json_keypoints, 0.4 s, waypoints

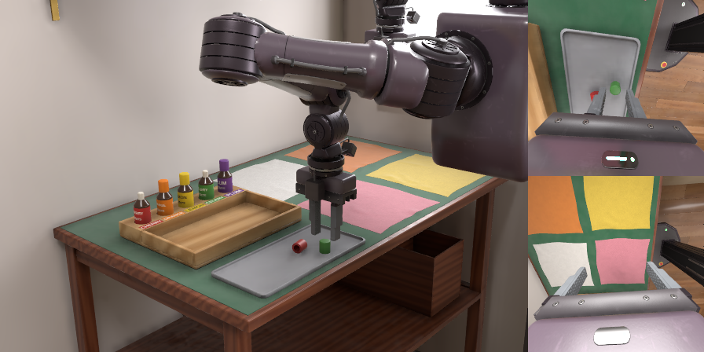R 420 -211 262, 0 0 -100, -100 -1 0, 110. L 312 171 49, 0 0 -100, -100 -1 0, 36. Base. Camera -446 1172 598, 64 -70 -33, -74 -67 -3
{"right": {"points": [420.3, -211.6, 381.8, 485.2, -210.7, 261.8, 355.2, -211.8, 261.8]}, "left": {"points": [312.3, 170.2, 169.1, 284.0, 170.3, 49.2, 340.2, 170.8, 49.1]}, "base": [0.0, 0.0, 0.000]}

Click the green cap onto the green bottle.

{"right": {"points": [419.9, -211.5, 381.9, 485.0, -210.6, 262.0, 355.0, -211.7, 261.9]}, "left": {"points": [313.7, 170.2, 141.2, 285.6, 170.2, 21.2, 341.8, 170.7, 21.2]}}
